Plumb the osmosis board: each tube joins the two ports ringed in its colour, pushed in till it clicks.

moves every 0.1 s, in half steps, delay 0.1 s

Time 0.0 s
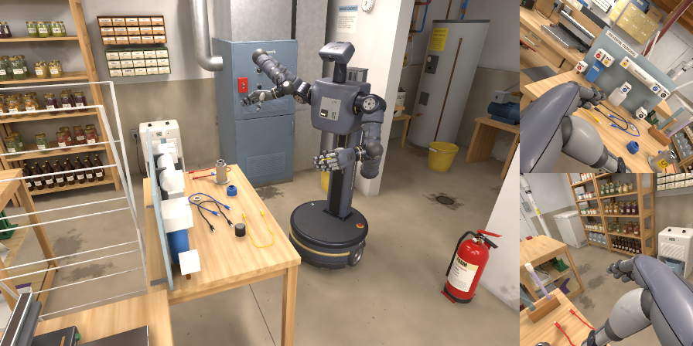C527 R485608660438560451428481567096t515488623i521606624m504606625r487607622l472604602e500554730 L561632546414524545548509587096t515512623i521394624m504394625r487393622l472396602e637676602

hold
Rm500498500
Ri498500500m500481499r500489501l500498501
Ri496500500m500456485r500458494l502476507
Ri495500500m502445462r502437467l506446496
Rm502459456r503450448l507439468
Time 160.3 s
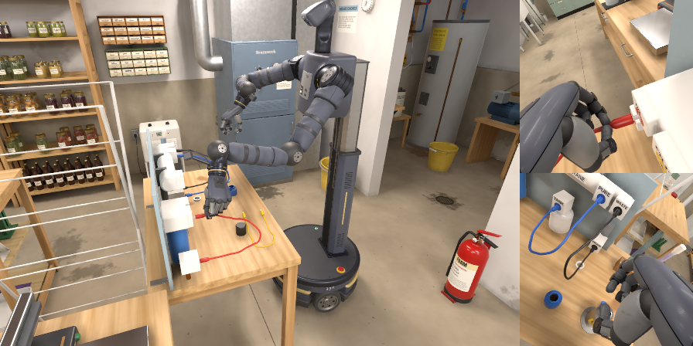C527 R465625595506599488408500460008t518530606i518564608m506543574r490541566l479540560e477584692 L454646458465593486463500593000t518462607i519448609m506455562r490457556l478458550e530623527

L475498494
L467494493
L459494494
L458496492
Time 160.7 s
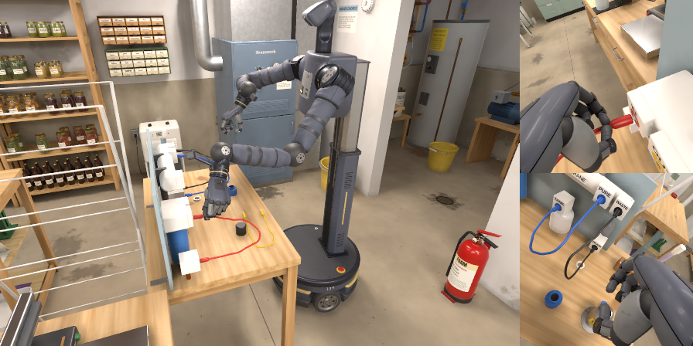C527 R466625596505599488408500460008t518530606i518564608m506543574r490541566l479540560e476584692 L452646457463592487466500594000t518462607i519448609m506455562r490457556l478458550e528621526

L463498491
R489506496 L461500492
L464500493498504504500
L474500495
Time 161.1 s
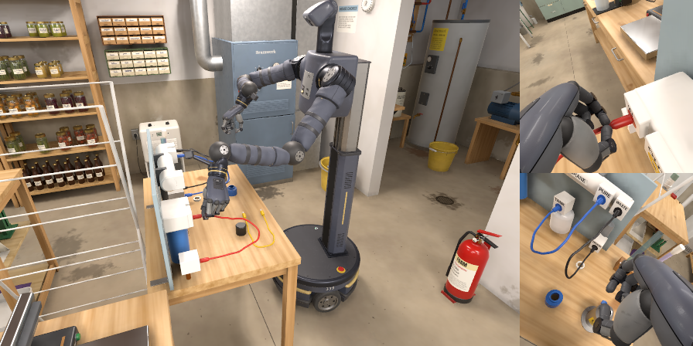C527 R466624596505599487408500460008t518530606i518564608m506543574r490541566l479540560e477584692 L452646457463592486466500594000t518462606i519448609m506455562r490457556l478458550e528621526

L486502498e508504494
L496502501
L503502500
L501500502
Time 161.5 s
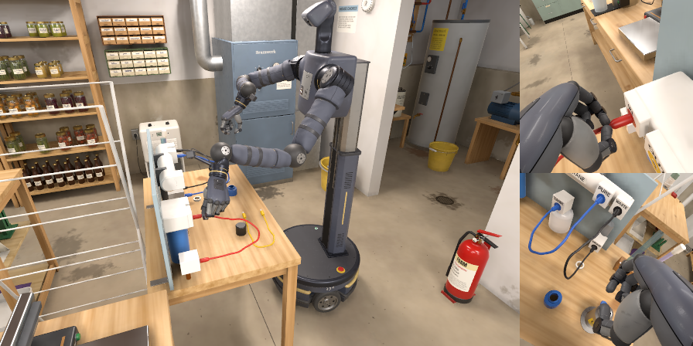C527 R465625596506599488408500460008t518530606i518564608m506543574r490541566l479540560e477584692 L452646457461591486467500594000t518462606i519448609m506455562r490457556l478458550e531623526

R502500499 L503500500502500499500
hold
R500500497 L504498499
L504498499
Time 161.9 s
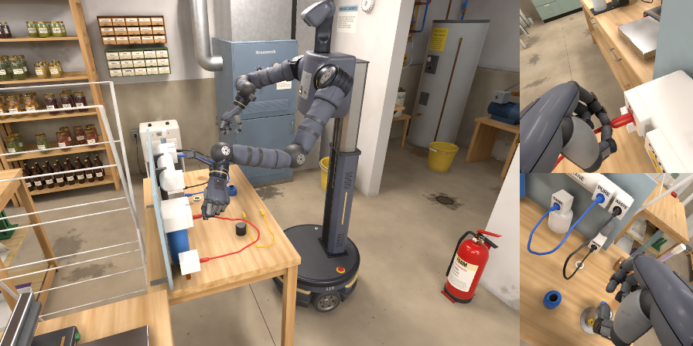C527 R464625595506599488408500460008t518530606i518564608m506543574r490541566l479540560e477584692 L452646457462591487467500595000t518462607i519448609m506455562r490457556l478458550e531623526

hold
hold
L503500500
Lt503478484
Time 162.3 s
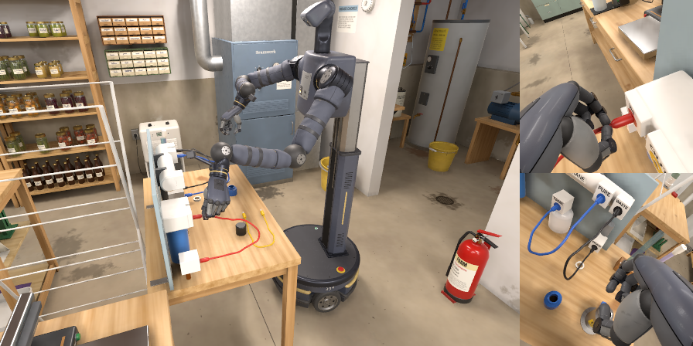C527 R464625595506599488408501460008t518530606i518564608m506543574r490541566l479540560e476584692 L452646457462592487467500594000t518462607i519448609m506455562r490457556l478458550e531623526

R502498503 Lt502484489i503515487m500501503r500501502l500501501
Lt500497496i500501495m500501506r500502506l501502505
L503500500t500506499i499490498m500502508r500501506l501504506
L501498502t500508500i499488499r500502508l500502505
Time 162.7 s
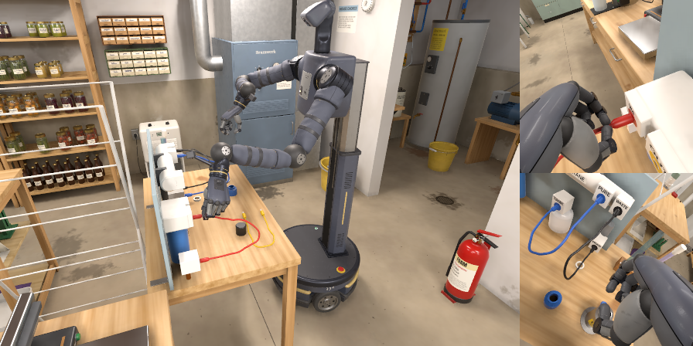C527 R465625595506599488408500460008t518530606i518564608m506543574r490541566l479540560e477584692 L452646457462592487467500594000t518463606i519447608m506456567r490459559l478459553e531623526

Lt499509501i498489501m500500503r500501505
Lt499504501i499496501m500500502r500501503l500500502
Lm500500504r500500501
Lt500499500i500501500m500500502l501500502
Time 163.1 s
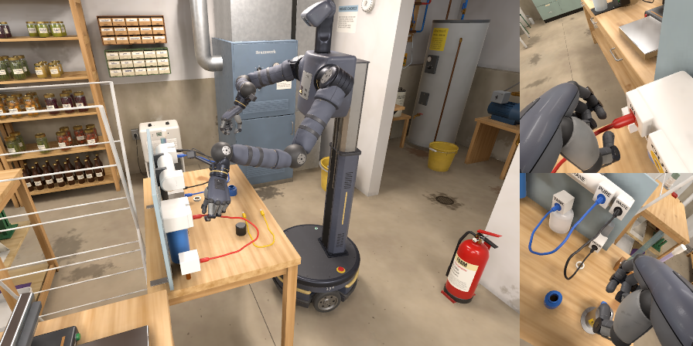C527 R465625595506599488408500460008t518530606i518564608m506543574r490541566l479540560e476584692 L452646457462592487467500594010t517471606i517435608m506457572r490460565l478461558e531623526

Lm500500502
L503498500
L506490501
L508482504
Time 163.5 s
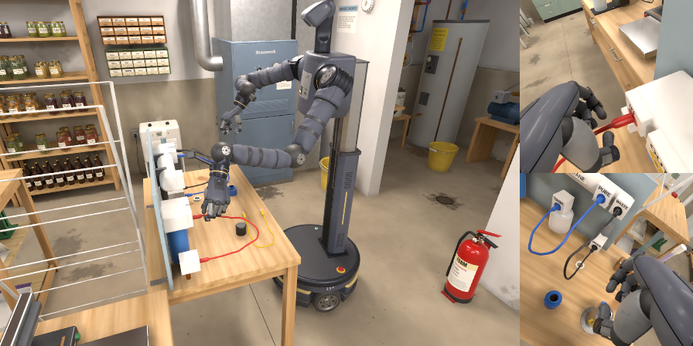C527 R465625595506599488408500460008t518530606i518564608m506543574r490541566l479540560e476584692 L453646457462592487467500594009t517470606i518436608m506457574r490460566l479461559e531623526

L516470510497504500500
L523464520494508499500
L530472535489522499500
L533490553483536498500
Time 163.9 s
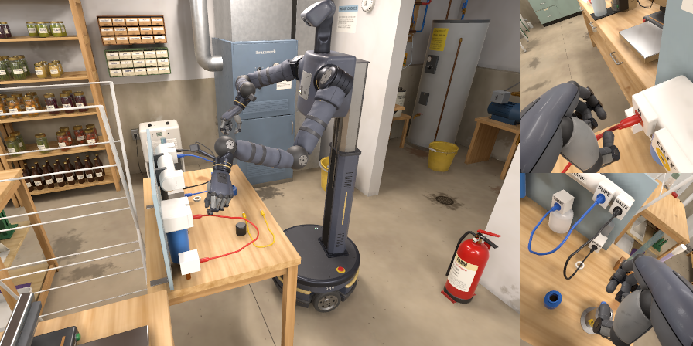C527 R465625595506599488408501460008t518530606i518564608m506543574r490541566l479540560e477584692 L456639461461591486472503596009t517470606i518436608m506457574r490460566l479461559e537627527

L534518563478548497500
L529540569475558497500e621542505
R500500500 L528554572475562494500e630528495
L531560572477562493500
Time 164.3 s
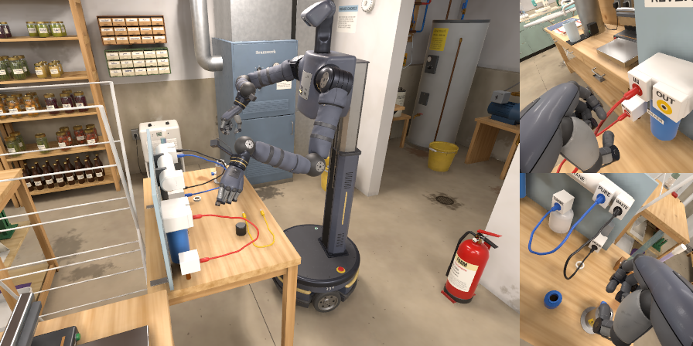C527 R465625595506599488408501460008t518530606i518564608m506543574r490541566l479540560e477584692 L463644475458590485510520597009t517470606i518436608m506457574r490460566l479461559e562636528

L539564573478564494500
L545564577482564496500
L550562583488564497500
L551562582490562497500e607452455
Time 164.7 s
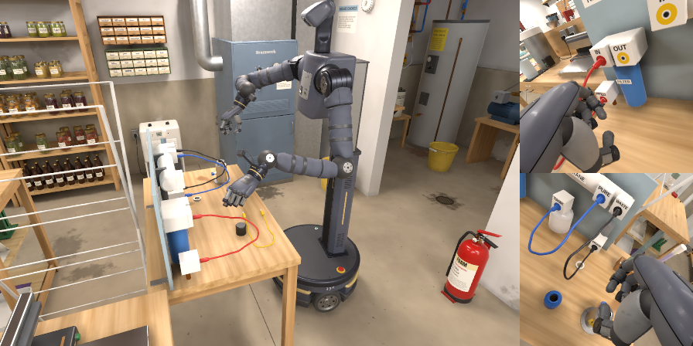C527 R465625595506599488408500460008t518530606i518564608m506543574r490541566l479540560e477584692 L472658491457590492554533578009t517470606i518436608m506457574r490460566l479461559e589633524

L549562576494556499500
L543558568500548500500
L530550555503534500500
L521542540503522500500
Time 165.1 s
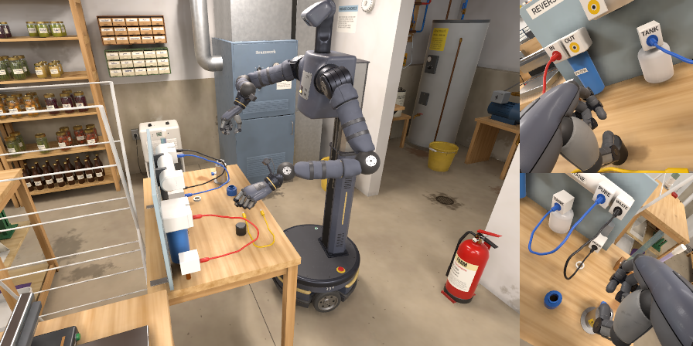C527 R465625595506599488408500460008t518530606i518564608m506543574r490541566l479540560e477584692 L482670508457590506579535550009t517470606i518436608m506457574r490460566l479461559e602624517

L513532526503514500500
L507520515
L504508505502502499500
L500502500
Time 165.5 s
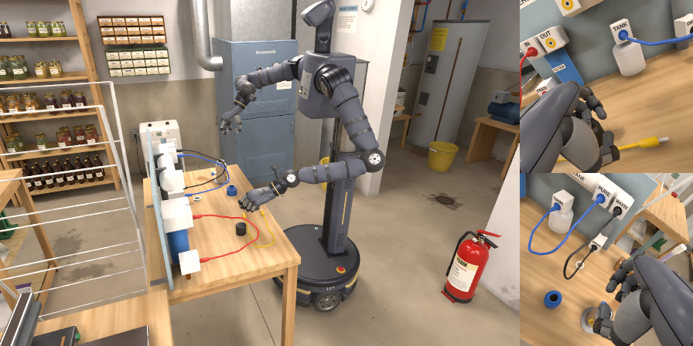C527 R465625595506599488408500460008t518530606i518564608m506543574r490541566l479540560e477584692 L484676514457590511583534543009t517470606i518436608m506457574r490460566l479461559e604624516

hold
hold
L499508506
L497518512
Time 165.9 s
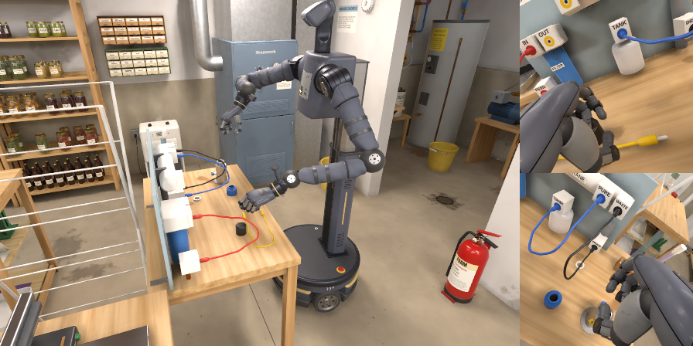C527 R465625595506599488408500460008t518530606i518564608m506543574r490541566l479540560e477584692 L484677513458590511583534543009t517470606i518436608m506457574r490460566l479461559e603624516

L494532522
L493542526
L491544525
L491544517
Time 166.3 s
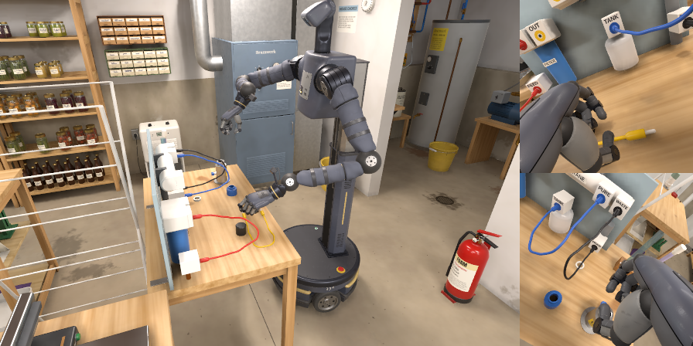C527 R465625595506599488408500460008t518530606i518564608m506543574r490541566l479540560e477584692 L483684518458590511583534543009t517470606i518436608m506457574r490460566l479461559e601629524

L493538508
L493528501
L495518497
L496510498
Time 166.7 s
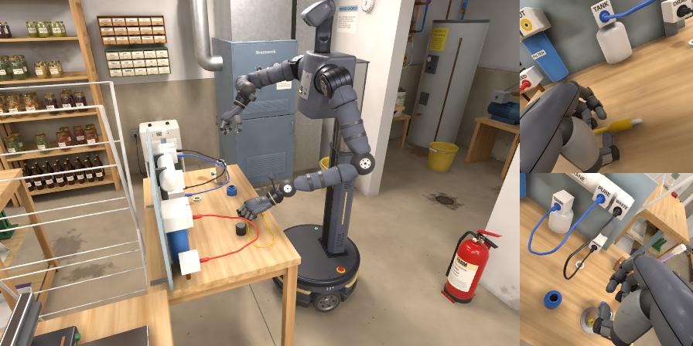C527 R465625595506599488408500460008t518530606i518564608m506543574r490541566l479540560e477584692 L481691520457590511583534543009t517470606i518436608m506457574r490460566l479461559e598632527

hold
hold
hold
L499510498t500495501i501505500
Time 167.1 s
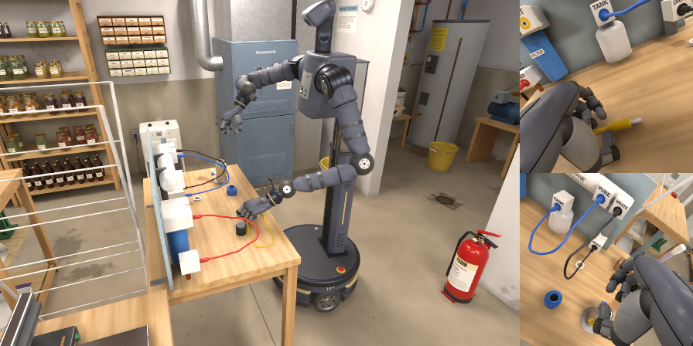C527 R465625595506599488408500460008t518530606i518564608m506543574r490541566l479540560e477584692 L481691520458590511584534543009t518470606i518436608m506457574r490460566l479461559e598632526

hold
L499512496i501505500
L498512497t499497500i500505500
Li500505500
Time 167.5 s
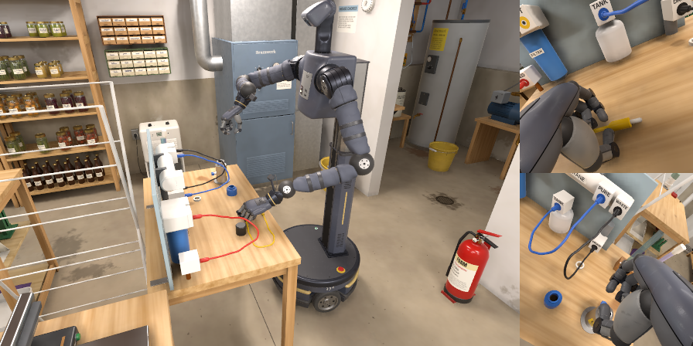C527 R465625596506599488408500460008t518530606i518564608m506543574r490541566l479540560e477584692 L481691519458590512584534543003t519466607i519441608m506457574r490460566l479461559e597632526

Lt499498500i501505500
Lt499497500i501505500
Lt499498498i500504498
Lt499498498i500505497m500500498r500500499l500500499
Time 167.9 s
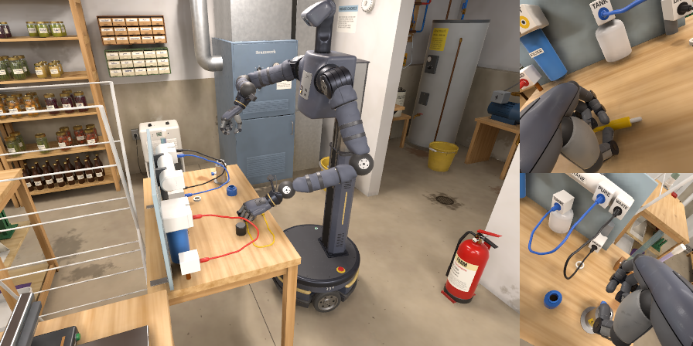C527 R465625595506599488408500460008t518530606i518564608m506543574r490541566l479540560e477584692 L481692519458590511584534543000t518465607i519444609m506457574r490460566l479461559e597632526

L502506499t499495498i501507496r500500498
L500498497t500497499i501504498m500500498l500499498
L500484497503498500500m500499498r500499498
L500454497507498502500t500497499
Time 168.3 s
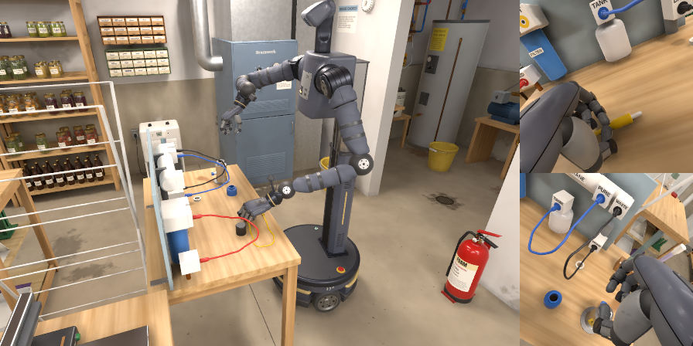C527 R465625595506599488408500460008t518530606i518564608m506543574r490541566l479540560e477584692 L481692519458590511583534544000t518463605i519447608m506457572r490460564l479460558e598632526

L502424496512498503500
L502398496519498505500i501504498m500500499r500500499l500500499
L502384496525496506500e519446427
L501374494529496505500r500500499e514438423
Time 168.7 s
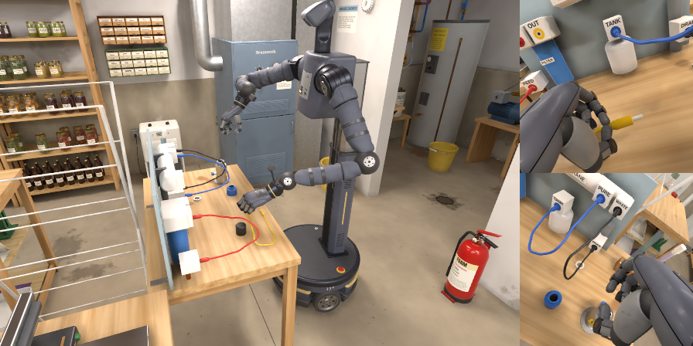C527 R465625595506599488408500460008t518530606i518564608m506543574r490541566l479540560e477584692 L481674519455587521582531549000t518463606i520448608m506456570r490459563l478460557e602623514

L501370492534496504500t500496498i500505497m500500499
L503370490536494504500t500497499i500504498r500500499
L503372490538494506500
L500372490537494509500
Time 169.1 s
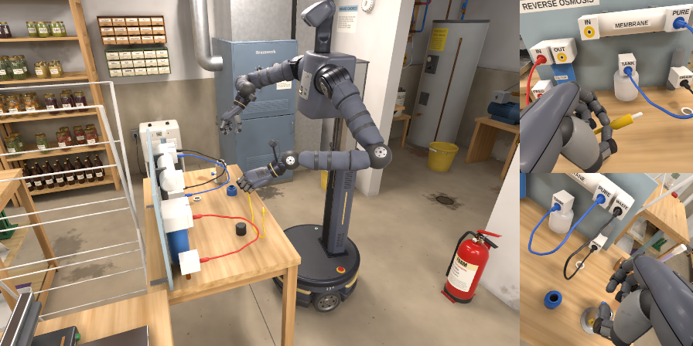C527 R465625595506599488408500460008t518530606i518564608m506543574r490541566l479540560e477584692 L481645518451577540578519559000t518463606i519448608m507456569r490459562l478460556e604609500

L499372488537494509500t500496498
L499372486537494509500i501505497m500500501r500500501
L499372486535492509500t500495498e505450474
L498372484532492508500i501506497
